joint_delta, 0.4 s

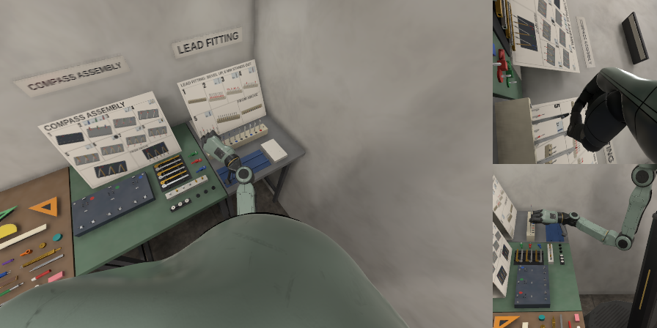R joints -17 -1 106 81 -37 -120, 603 308 913, 86 41 -31, -15 78 61, 0, tips 22 50 129, 25 62 130, 8 52 82, -13 50 72. Torso joints 563. Base. Head 14 56. Camera 99 18 1531, 54 14 -83, 25 -97 0

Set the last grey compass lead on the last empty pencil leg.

R498503500496501505501t501504498i501497499m500500499r500500500 B500500500
